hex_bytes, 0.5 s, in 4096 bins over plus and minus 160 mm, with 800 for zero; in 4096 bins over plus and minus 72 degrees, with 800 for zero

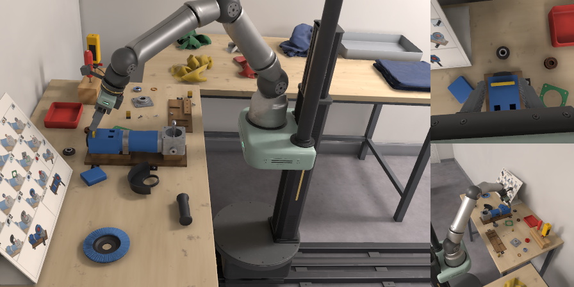R -311 719 1164, -43 90 -3, -7 0 100, 55. Camera 847, 5 55 83, 100 -8 0

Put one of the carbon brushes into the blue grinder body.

764A177BF8017A17E4801
